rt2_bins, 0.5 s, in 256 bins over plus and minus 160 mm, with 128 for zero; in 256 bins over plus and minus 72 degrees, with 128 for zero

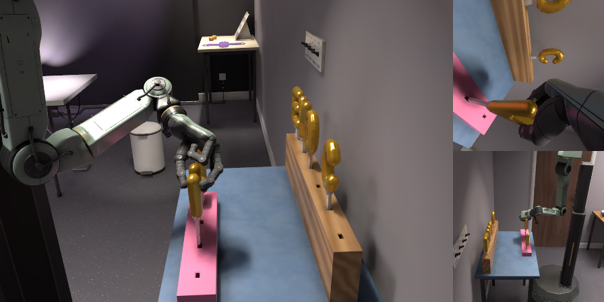R 373 98 232, 10 -77 -63, 99 16 -4, 25, tips 19 33 148, 31 78 150, 8 78 150, -14 51 67. Base. Camera 701 -693 670, -27 88 -39, 96 28 -4

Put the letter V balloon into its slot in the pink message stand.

0 129 127 119 129 128 128 231 128 128 128 128 128 128 128 128 128 128 128 128 128 128 128
